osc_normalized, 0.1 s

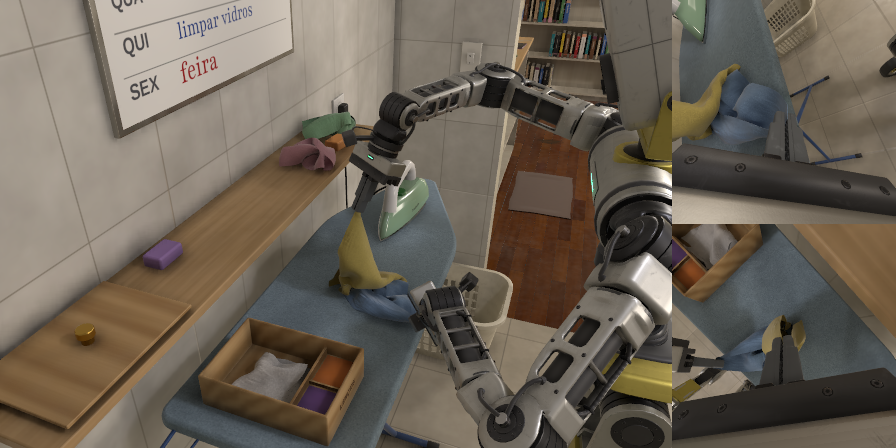R 535 -31 1111, 31 25 -92, 81 -57 12, 1. L 367 49 915, 23 -66 -71, -64 45 -62, 2. Base. Camera 236 941 1653, 30 -81 -50, -94 -33 -2

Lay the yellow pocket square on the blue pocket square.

[-0.006, 0.007, -0.008, -0.004, -0.002, 0.003, 1.00, -0.012, 0.007, -0.009, -0.006, -0.003, 0.000, 0.94, 0.000, 0.000, 0.000]
